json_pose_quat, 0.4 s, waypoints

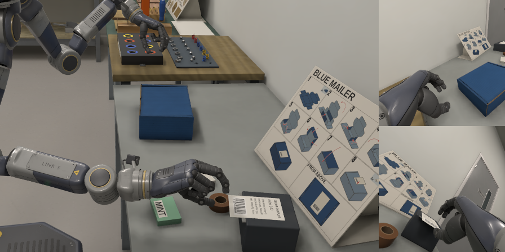R 530 -549 104, 82 -23 -53, 51 -14 85, 33, tips 15 23 125, 24 71 125, 6 71 125, -10 40 66, -22 39 60. L 539 242 172, 7 -48 -88, -91 33 -25, 32, tips 15 -23 125, 24 -70 126, 6 -70 125, -10 -40 66, -22 -40 59. Base. Camera 254 -1266 649, 25 86 -45, 97 -24 7
{"right": {"position": [0.530, -0.549, 0.104], "rotation": [0.387, 0.696, 0.531, 0.290], "gripper": 0.033, "thumb": [0.015, 0.023, 0.125], "index": [0.024, 0.071, 0.125], "middle": [0.006, 0.071, 0.125], "ring": [-0.010, 0.040, 0.066], "little": [-0.022, 0.039, 0.060]}, "left": {"position": [0.539, 0.242, 0.172], "rotation": [0.107, 0.534, -0.808, 0.226], "gripper": 0.032, "thumb": [0.015, -0.023, 0.125], "index": [0.024, -0.070, 0.126], "middle": [0.006, -0.070, 0.125], "ring": [-0.010, -0.040, 0.066], "little": [-0.022, -0.040, 0.059]}, "base": [0.000, 0.000, 0.000]}

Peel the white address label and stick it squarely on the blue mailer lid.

{"right": {"position": [0.563, -0.556, 0.081], "rotation": [0.411, 0.685, 0.517, 0.308], "index": [0.024, 0.071, 0.126], "middle": [0.006, 0.071, 0.126], "little": [-0.021, 0.039, 0.059]}, "left": {"position": [0.539, 0.242, 0.171], "rotation": [0.107, 0.534, -0.807, 0.226], "middle": [0.006, -0.070, 0.126], "ring": [-0.010, -0.040, 0.065], "little": [-0.021, -0.040, 0.059]}}
